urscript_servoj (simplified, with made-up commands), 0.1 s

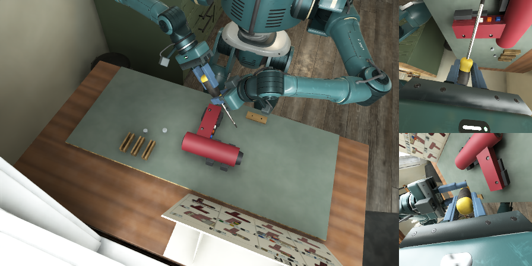R joints 101 53 -93 123 -81 46 88, 420 -53 208, 24 67 -70, -22 -67 -71, 28. L joints 83 30 -76 95 -67 71 -47, 433 -18 176, -20 -63 -75, 95 -31 1, 27. Torso joints 346. Base. Camera 973 99 839, -51 -16 -85, -36 93 3
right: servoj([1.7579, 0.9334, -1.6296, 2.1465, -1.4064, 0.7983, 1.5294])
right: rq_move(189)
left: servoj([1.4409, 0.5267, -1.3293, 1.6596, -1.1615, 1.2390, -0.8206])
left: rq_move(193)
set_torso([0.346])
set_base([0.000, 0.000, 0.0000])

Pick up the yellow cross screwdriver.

right: servoj([1.7576, 0.9347, -1.6291, 2.1474, -1.4065, 0.7972, 1.5291])
right: rq_move(212)
left: rq_move(117)
set_base([0.000, 0.000, 0.0006])
